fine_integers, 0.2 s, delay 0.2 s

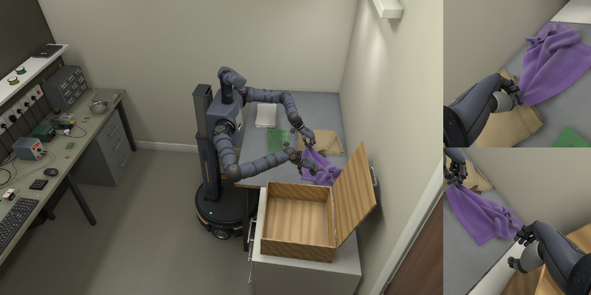R 572 -273 142, 6 4 -100, 89 45 7, 39, tips 15 20 124, 21 74 125, 4 74 125, -12 75 121, -28 77 109. L 555 37 71, 0 0 -100, -100 9 0, 0, tips 16 -51 123, 22 -65 125, 3 -65 124, -13 -61 122, -27 -63 109. Base. Camera 547 -1622 1517, -24 70 -67, 96 27 -7
57189,-27307,14200,16211,26514,961,3906,1474,2006,12415,2104,7406,12498,405,7419,12535,-1226,7474,12141,-2763,7692,10922,55507,3712,7080,21198,-23135,23,0,1577,-5093,12285,2229,-6531,12529,348,-6526,12369,-1301,-6119,12182,-2718,-6326,10924,0,0,0

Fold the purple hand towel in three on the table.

57334,-25365,13006,16325,26447,753,3920,1486,1987,12415,2101,7411,12496,408,7425,12531,-1223,7480,12137,-2769,7707,10922,55514,3673,7074,21192,-23140,16,0,2030,-8301,10281,1987,-4352,11698,484,-5880,12122,-1299,-6126,12180,-2767,-6302,10918,-1,0,-2
